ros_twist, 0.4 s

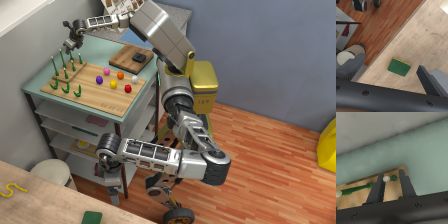R 566 -475 96, 44 -27 -86, -53 -85 0, 29. L 291 431 210, 0 0 -100, 0 100 0, 110. Base. Camera 211 889 1056, -11 -67 -74, -99 11 5

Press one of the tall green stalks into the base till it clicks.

right_twist: {linear: {x: 0.001, y: 0.001, z: -0.001}, angular: {x: 0.00, y: 0.00, z: 0.00}}
right_gripper: {position: 0.000}
left_twist: {linear: {x: 0.000, y: 0.000, z: 0.000}, angular: {x: 0.00, y: 0.00, z: 0.00}}
left_gripper: {position: 0.110}
cmd_vel: {linear: {x: 0.000, y: 0.000}, angular: {z: 0.000}}
